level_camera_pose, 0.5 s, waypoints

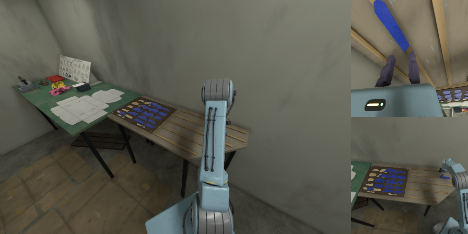R 282 559 622, 1 100 -1, -74 0 -67, 31. Head -26 38. Camera 621, 0 62 79, 100 0 0
R570640406501600499426500433031 E500500

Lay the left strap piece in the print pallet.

R579643400506600494445499416031
